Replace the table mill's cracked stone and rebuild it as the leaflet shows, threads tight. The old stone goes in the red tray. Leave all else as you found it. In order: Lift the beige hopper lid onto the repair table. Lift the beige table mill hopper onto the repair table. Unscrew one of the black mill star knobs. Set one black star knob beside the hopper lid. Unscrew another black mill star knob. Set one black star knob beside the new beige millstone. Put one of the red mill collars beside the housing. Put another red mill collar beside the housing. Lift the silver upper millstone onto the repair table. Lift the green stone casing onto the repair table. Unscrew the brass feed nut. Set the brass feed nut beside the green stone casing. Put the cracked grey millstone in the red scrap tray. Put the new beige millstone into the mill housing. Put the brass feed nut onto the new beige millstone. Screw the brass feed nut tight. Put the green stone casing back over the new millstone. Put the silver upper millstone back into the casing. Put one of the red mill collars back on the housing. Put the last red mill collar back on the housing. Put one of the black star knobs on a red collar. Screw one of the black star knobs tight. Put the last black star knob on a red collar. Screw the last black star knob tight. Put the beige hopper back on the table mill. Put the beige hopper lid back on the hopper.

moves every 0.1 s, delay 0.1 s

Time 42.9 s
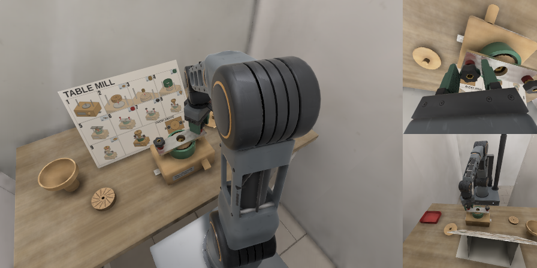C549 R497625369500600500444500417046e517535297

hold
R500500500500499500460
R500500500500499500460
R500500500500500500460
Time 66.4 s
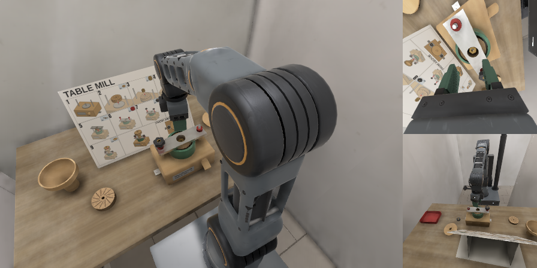C549 R478610358500600500504500400049e517534287

R470491479500543501500
R475503482500533501500
R483522487499517501500
R491534494
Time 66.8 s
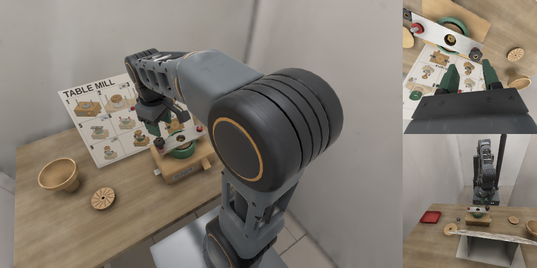C549 R467609350500600501452501412049e516534287

R496535498500501500500
R499529500
R500522500
R501514500
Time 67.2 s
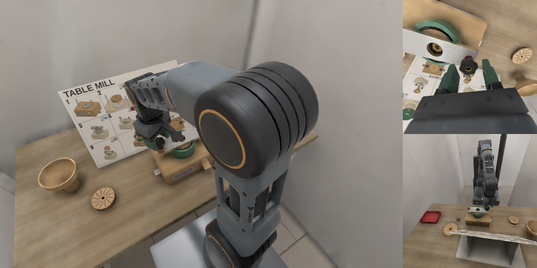C549 R465623349500600500450500414049e513535291

R501506500
hold
hold
hold
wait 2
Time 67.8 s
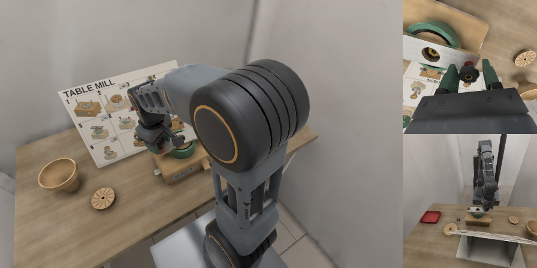C549 R465626349500600500450500414049e512535291

hold
R500499501500500500460
R500499502500500500460
R500500502500500500460
hold
R500500500500500500460
